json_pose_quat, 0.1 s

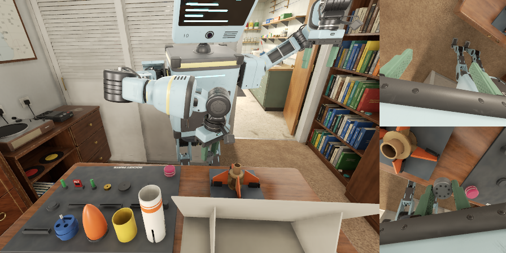R 431 -98 152, -15 -6 -99, 40 -92 -1, 34. L 317 392 421, 0 0 -100, 0 -100 0, 110. Base. Camera 910 -275 521, -87 20 -45, 23 97 -2
{"right": {"position": [0.431, -0.098, 0.152], "rotation": [0.014, 0.976, 0.203, -0.078], "gripper": 0.034}, "left": {"position": [0.317, 0.392, 0.421], "rotation": [0.001, -1.000, 0.000, 0.000], "gripper": 0.110}, "base": [0.000, 0.000, 0.000]}

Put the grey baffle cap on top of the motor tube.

{"right": {"position": [0.455, -0.046, 0.165], "rotation": [0.015, 0.976, 0.203, -0.084], "gripper": 0.026}, "left": {"position": [0.316, 0.392, 0.421], "rotation": [0.000, -1.000, 0.000, 0.000]}}
